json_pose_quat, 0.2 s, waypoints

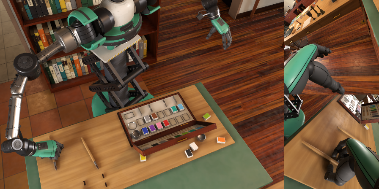R 276 -644 4, -1 0 -100, 40 92 -1, 12, tips 17 28 106, 18 66 107, 7 44 74, -10 40 66, -22 39 60. L 448 343 148, 1 0 -100, -100 -1 -1, 96, tips 15 12 123, 21 -106 124, 4 -106 125, -13 -107 122, -28 -104 102. Base. Camera 903 -722 1075, -42 44 -79, 72 69 0
{"right": {"position": [0.276, -0.644, 0.004], "rotation": [0.004, -0.202, -0.979, 0.002], "gripper": 0.012, "thumb": [0.017, 0.028, 0.106], "index": [0.018, 0.066, 0.107], "middle": [0.007, 0.044, 0.074], "ring": [-0.010, 0.040, 0.066], "little": [-0.022, 0.039, 0.060]}, "left": {"position": [0.448, 0.343, 0.148], "rotation": [0.004, -0.709, 0.705, -0.002], "gripper": 0.096, "thumb": [0.015, 0.012, 0.123], "index": [0.021, -0.106, 0.124], "middle": [0.004, -0.106, 0.125], "ring": [-0.013, -0.107, 0.122], "little": [-0.028, -0.104, 0.102]}, "base": [0.000, 0.000, 0.000]}

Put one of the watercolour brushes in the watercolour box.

{"right": {"rotation": [0.005, -0.202, -0.979, 0.003], "thumb": [0.017, 0.027, 0.106], "index": [0.017, 0.066, 0.107], "little": [-0.021, 0.039, 0.060]}, "left": {"position": [0.449, 0.342, 0.148]}}
